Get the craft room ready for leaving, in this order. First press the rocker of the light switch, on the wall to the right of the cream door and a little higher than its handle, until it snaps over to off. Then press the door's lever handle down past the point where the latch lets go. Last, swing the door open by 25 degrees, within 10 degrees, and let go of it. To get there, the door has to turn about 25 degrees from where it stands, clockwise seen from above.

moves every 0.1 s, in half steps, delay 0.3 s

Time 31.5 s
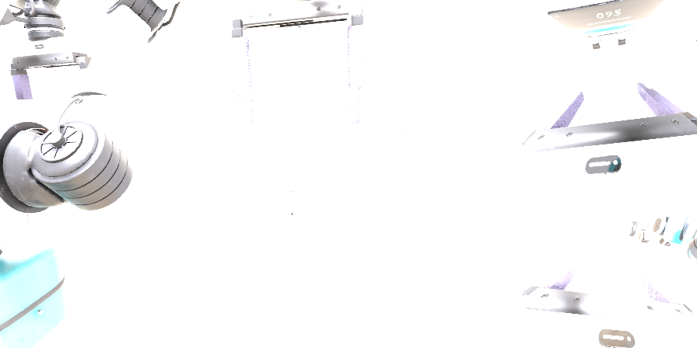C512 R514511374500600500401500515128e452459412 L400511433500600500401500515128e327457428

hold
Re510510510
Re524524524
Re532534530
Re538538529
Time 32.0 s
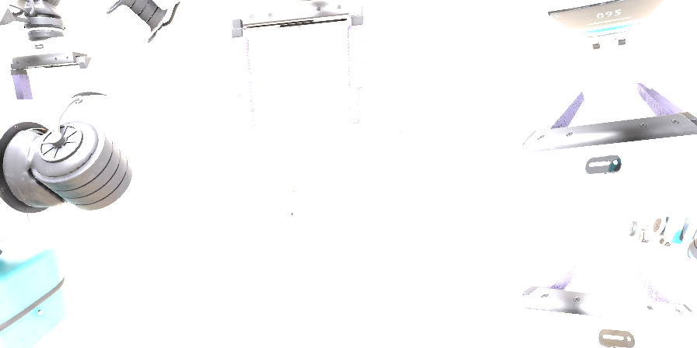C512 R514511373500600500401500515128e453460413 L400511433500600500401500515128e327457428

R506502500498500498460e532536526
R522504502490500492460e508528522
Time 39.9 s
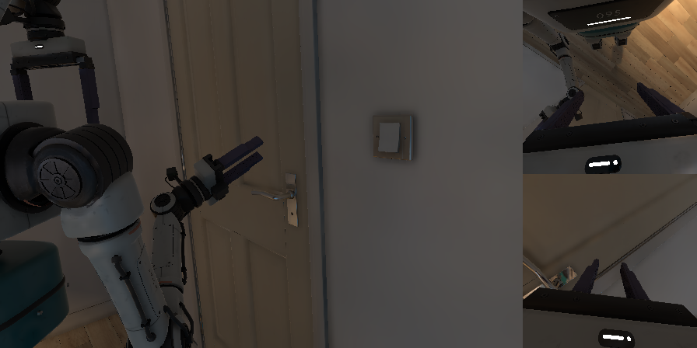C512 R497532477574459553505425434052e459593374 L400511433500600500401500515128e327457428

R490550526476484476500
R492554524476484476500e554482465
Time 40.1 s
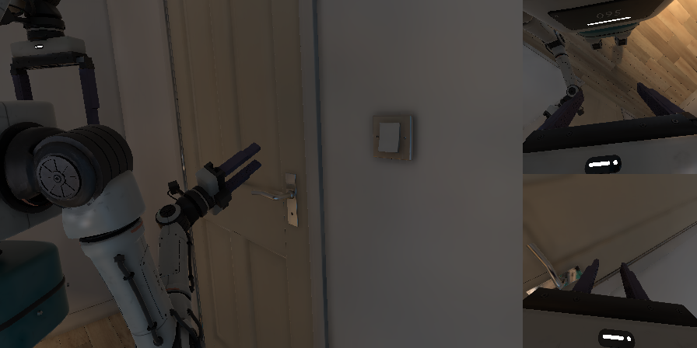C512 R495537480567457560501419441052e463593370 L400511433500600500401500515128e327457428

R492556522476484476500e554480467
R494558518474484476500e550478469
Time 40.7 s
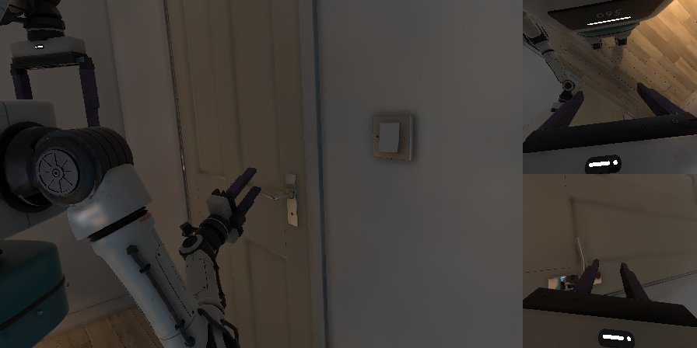C512 R492557488541462583484407466052e480587359 L400511433500600500401500515128e327457428

R500548506484488486500
R500528504490492492500
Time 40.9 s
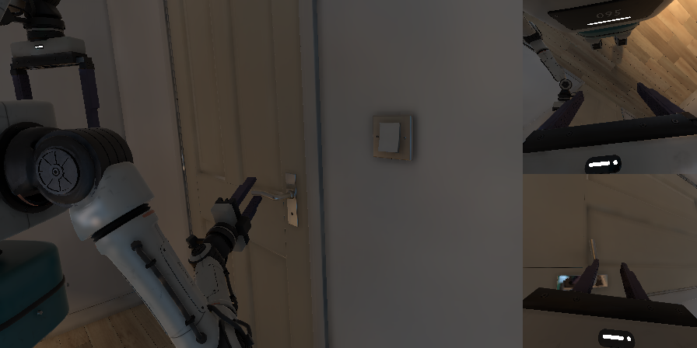C512 R492562489535465587479407471052e485584356 L400511433500600500401500515128e327457428

R500508502496498498500
hold
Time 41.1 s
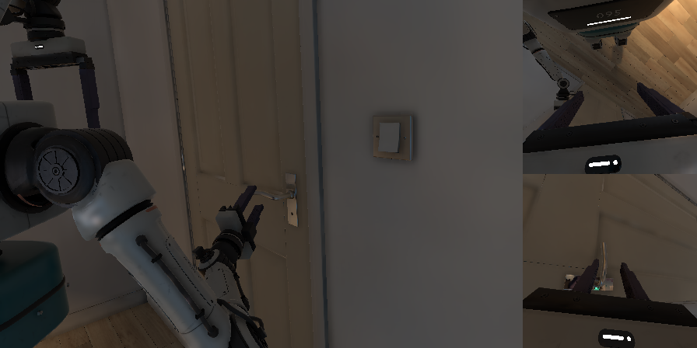C512 R492569490527471592473406478052e489582355 L400511433500600500401500515128e327457428

hold
R506490522
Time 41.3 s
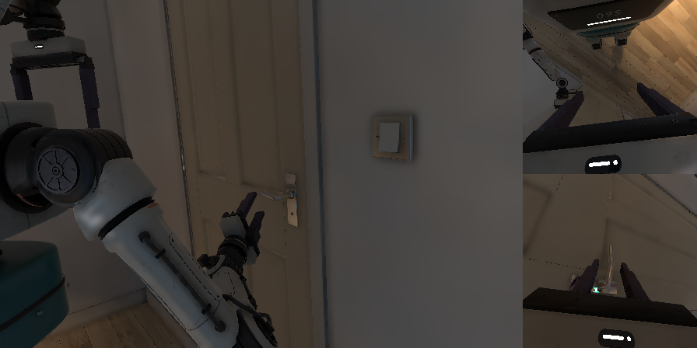C512 R492570491525472593472406479052e490581355 L400511433500600500401500515128e327457428

R511482546
R513480556
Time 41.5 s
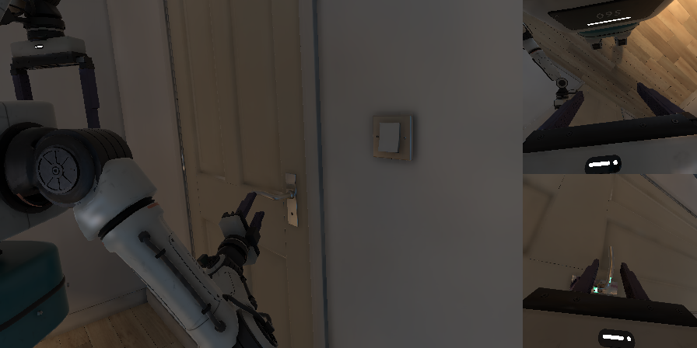C512 R492570491526472592472406479052e489581355 L400511433500600500401500515128e327457428

R513482554
R511484546
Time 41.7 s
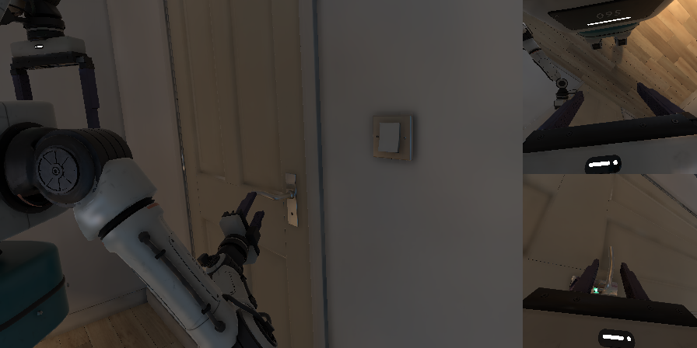C512 R493568494526472592472406479052e489582359 L400511433500600500401500515128e327457428

R508488534
R504494518
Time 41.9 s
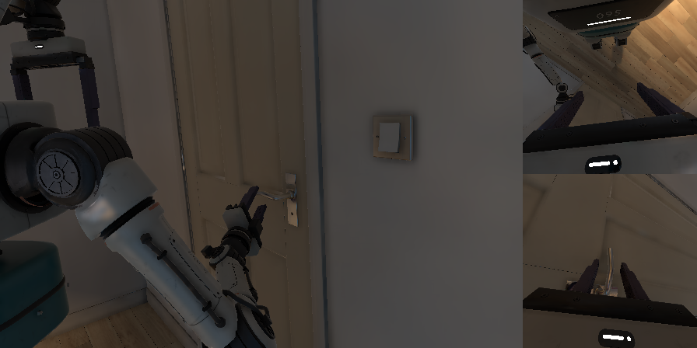C512 R495566502526472592472406479052e488582365 L400511433500600500401500515128e327457428

hold
hold
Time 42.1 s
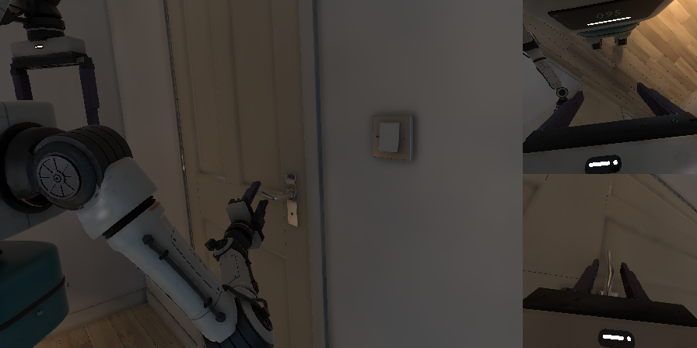C512 R496565505526472592472406479052e488582369 L400511433500600500401500515128e327457428

R500500500500500500460
R502500500500500500460
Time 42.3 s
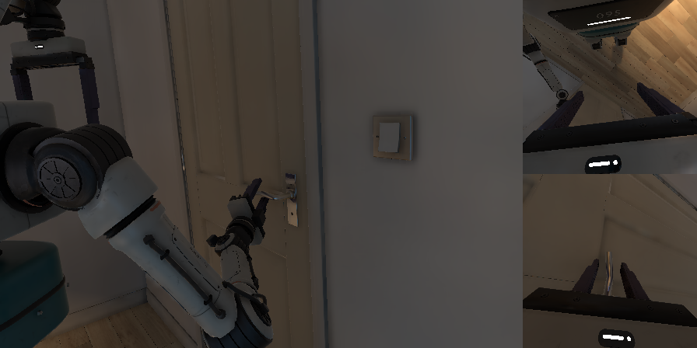C512 R496564507526472592472406479052e487582369 L400511433500600500401500515128e327457428

R500500500500500500460
hold
R500500500500500500469
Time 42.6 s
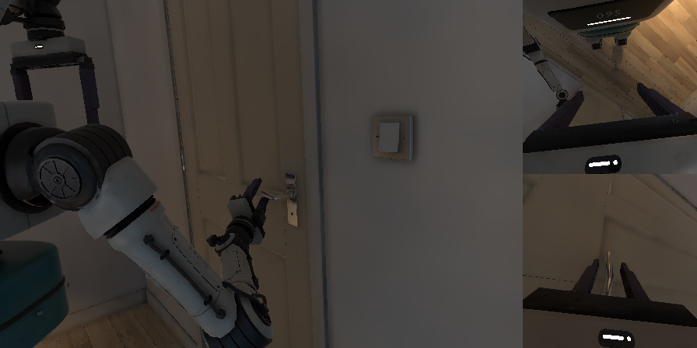C512 R496564507526472592472406479052e488582369 L400511433500600500401500515128e327457428

R500500500
R500502500500500502500
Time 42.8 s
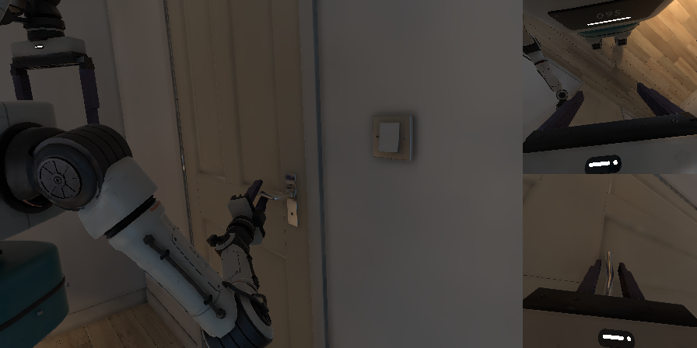C512 R496564507526472592472406479022e487582369 L400511433500600500401500515128e327457428

R500510500494498496500
R500520500484498490500
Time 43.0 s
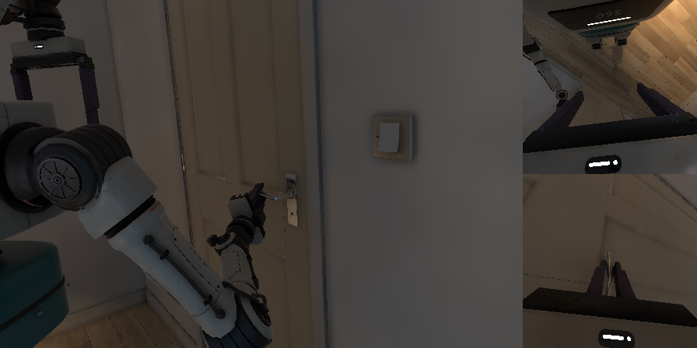C512 R496564507526473593471406481021e487583369 L400511433500600500401500515128e327457428

R500530500478498486500
R500538500474496484500
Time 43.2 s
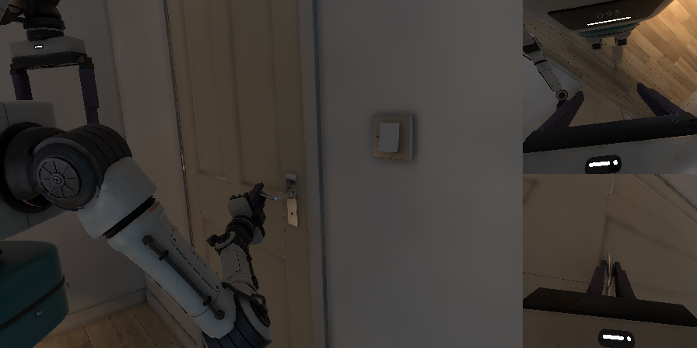C512 R496564507526475593468407484019e487583369 L400511433500600500401500515128e327457428

R502542498472496484500
R504542496472498484500
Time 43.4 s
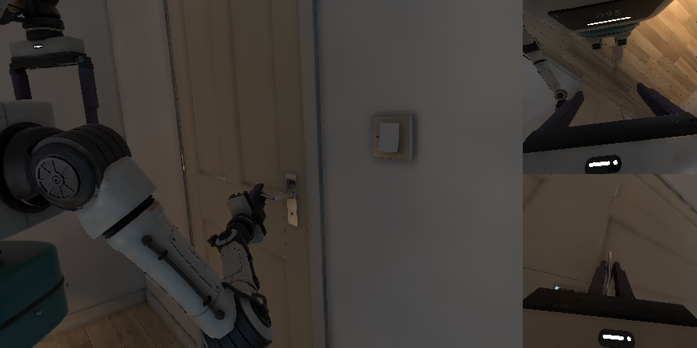C512 R496565506525479594463408490018e490581368 L400511433500600500401500515128e327457428

R506542494470498484500
R506544490470498484500
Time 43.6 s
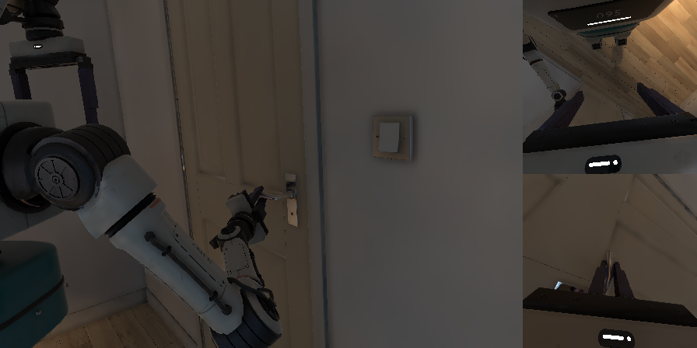C512 R496568506524487596456410499017e496576368 L400511433500600500401500515128e327457428

R508544488470498486500
R510544486470498486500
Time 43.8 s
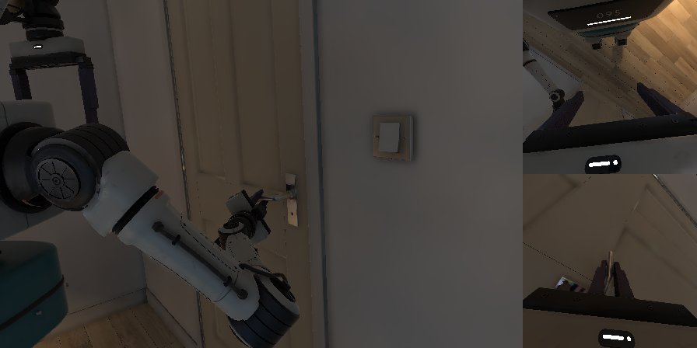C512 R496571506523496597448415509017e502570368 L400511433500600500401500515128e327457428

R512542484472498488500
R510538482476500490500
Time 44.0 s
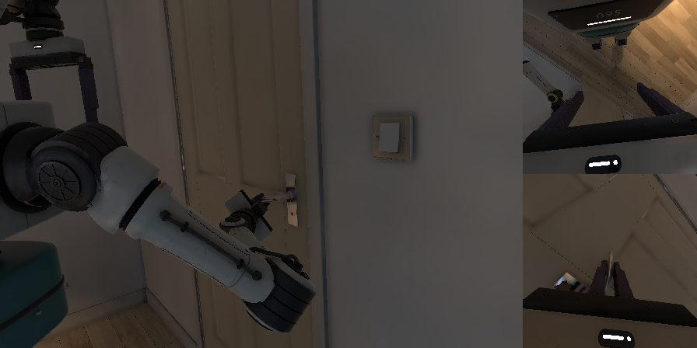C512 R497573505523505597442421518017e507565369 L400511433500600500401500515128e327457428

R492530476486504498500
R468522466496508504500
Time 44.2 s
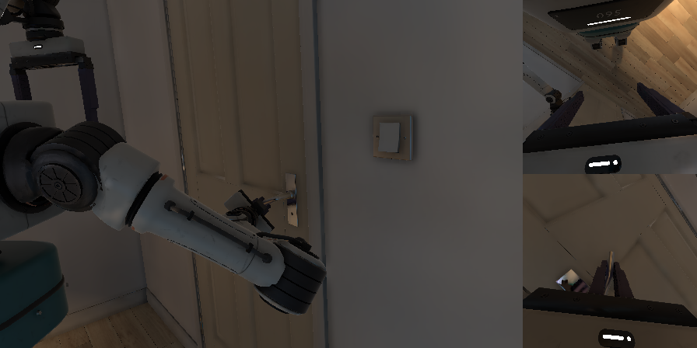C512 R497576505524513596436428526016e510560370 L400511433500600500401500515128e327457428

R441516455502510508500
R427512453510512512500
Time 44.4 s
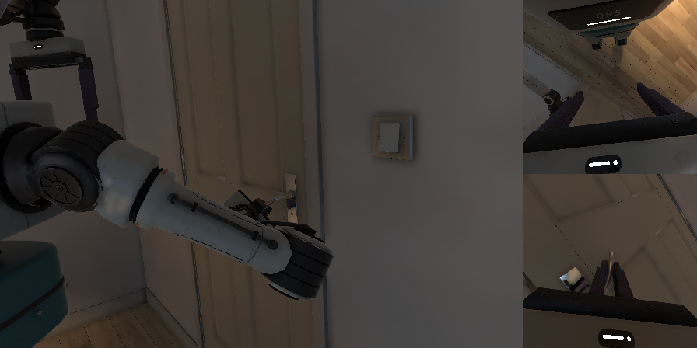C512 R498578503525519595432434531016e511558371 L400511433500600500401500515128e327457428

R423504461520514518500
R428498469526514522500
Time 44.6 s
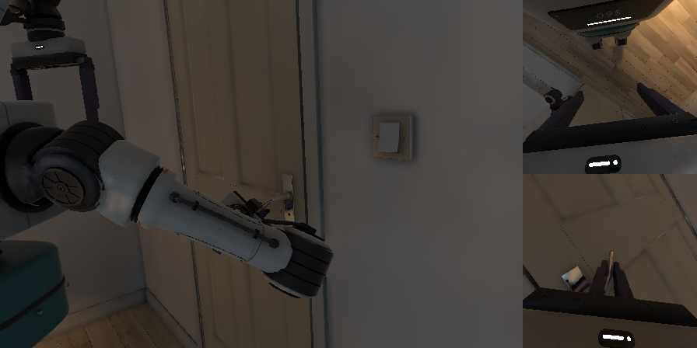C512 R493578500529519594433434534016e509562371 L400511433500600500401500515128e327457428

R434494475532510522500
R438492479534508522500
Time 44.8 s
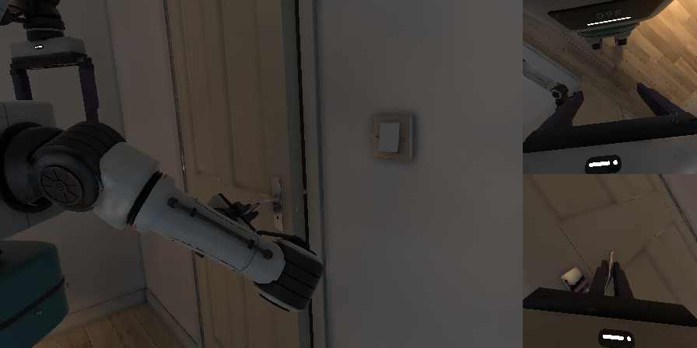C512 R484577496534515593437430534017e502569372 L400511433500600500401500515128e327457428

R440492481534508522500
R442492483534508520500
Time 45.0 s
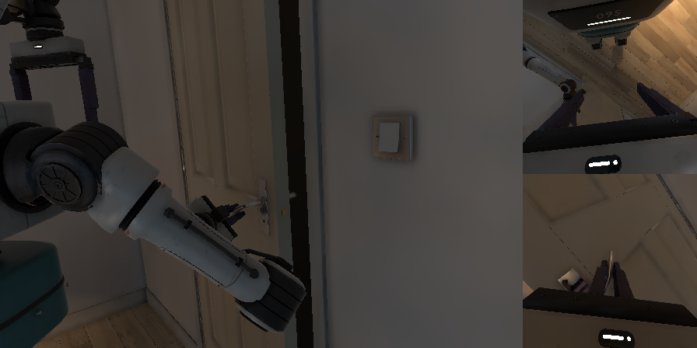C512 R476575493538508592443423530016e495577372 L400511433500600500401500515128e327457428

R440492483536508520500
R438490483538506519500e434528511
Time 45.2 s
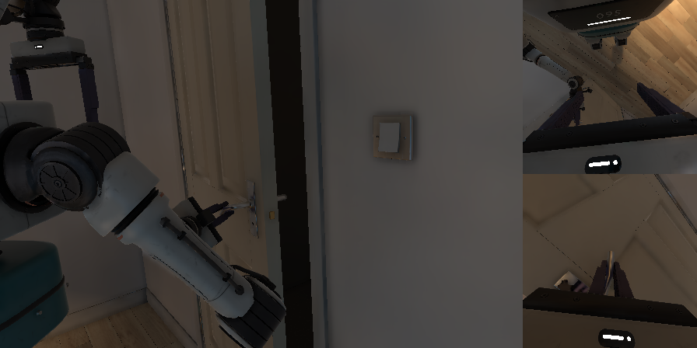C512 R469572492542499591449417523016e486583373 L400511433500600500401500515128e327457428

R428490481536508516500e428524519
R422490481534510514500e418522525
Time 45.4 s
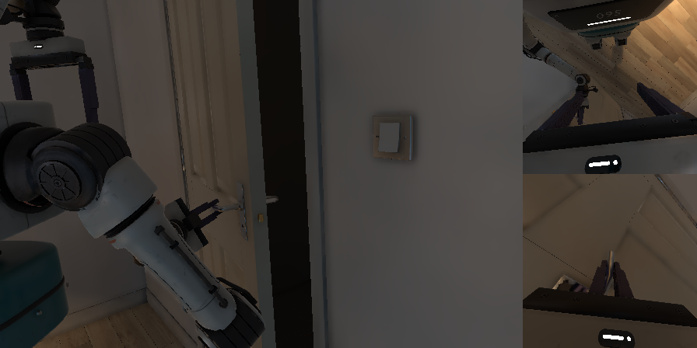C512 R463569490546491588455412515017e478587374 L400511433500600500401500515128e327457428

R416496481528510510500e416518525
R420498485522508508500
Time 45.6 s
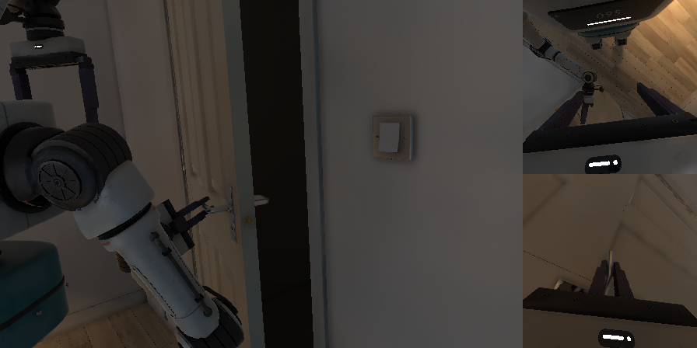C512 R455565487552481583461408503017e470590377 L400511433500600500401500515128e327457428

R434498489514506506500
R452498493510502504500
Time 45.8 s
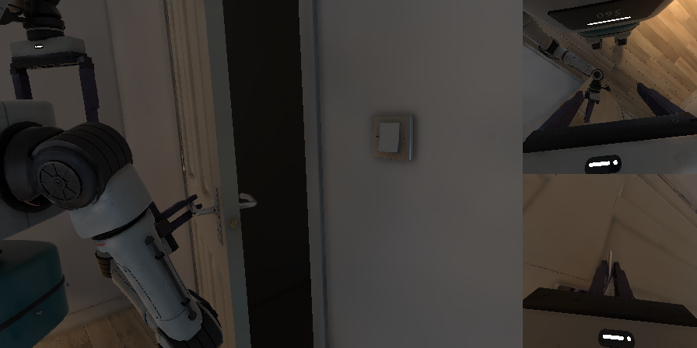C512 R448565485556476579464407498018e460592380 L400511433500600500401500515128e327457428

R476498498508498502500
hold
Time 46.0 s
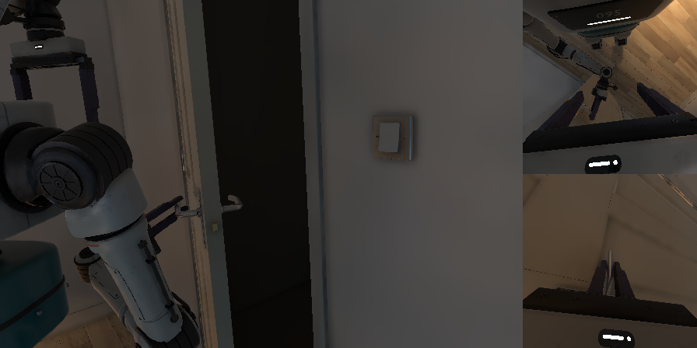C512 R440564484561474575465406496020e451592382 L400511433500600500401500515128e327457428

R500498502
hold
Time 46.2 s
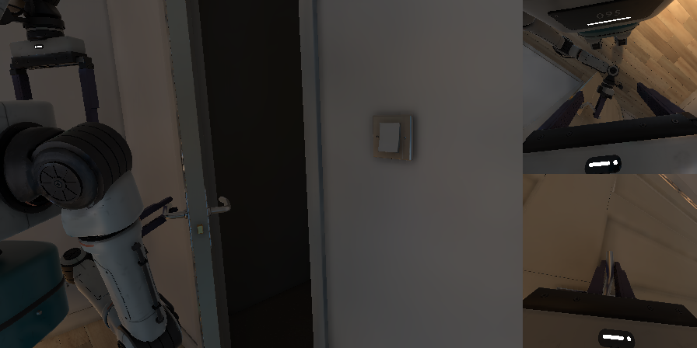C512 R436564483563474573465407497020e448592383 L400511433500600500401500515128e327457428

R496498502508496502532
hold
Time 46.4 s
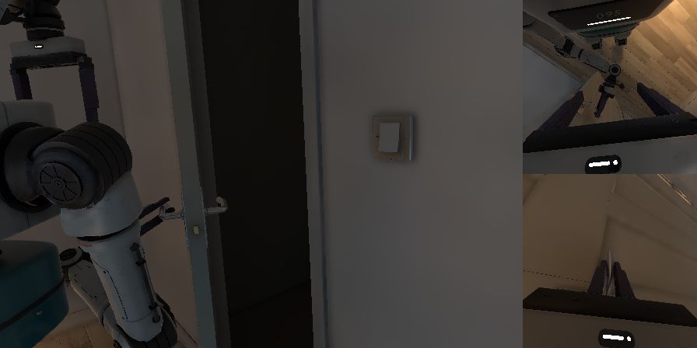C512 R436564483562474574465407497020e448592383 L400511433500600500401500515128e327457428

hold
hold
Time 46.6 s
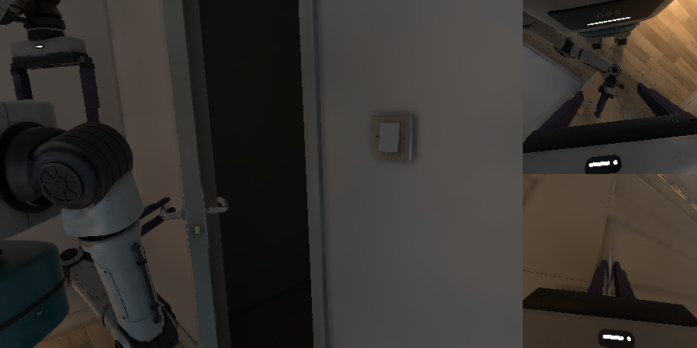C512 R436564483562474574465407497020e448592383 L400511433500600500401500515128e327457428

hold
hold
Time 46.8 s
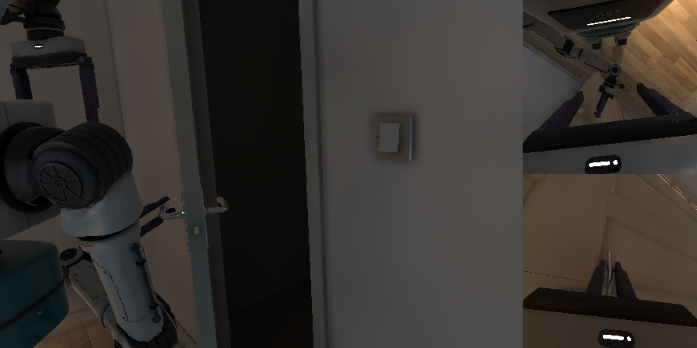C512 R435564483562473574465406495045e448592383 L400511433500600500401500515128e327457428

R498502496
R482510478
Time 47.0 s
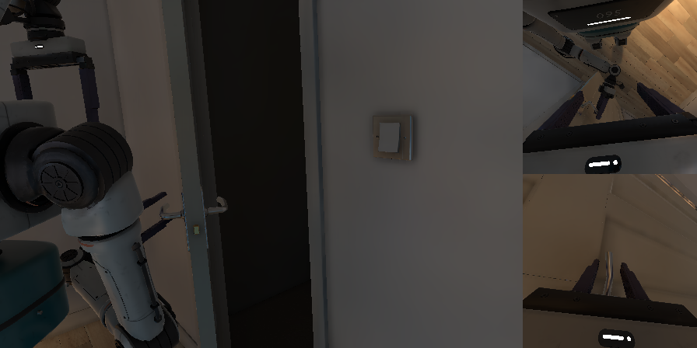C512 R435564483562472574466406493052e449592383 L400511433500600500401500515128e327457428

R467520458
R459532443e492506478
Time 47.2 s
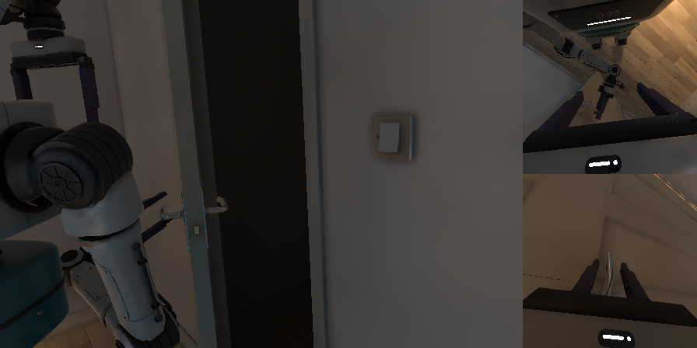C512 R435564483561472574466406493052e449592383 L400511433500600500401500515128e327457428

R461538441e502502490
R471538450500500500500e508500498
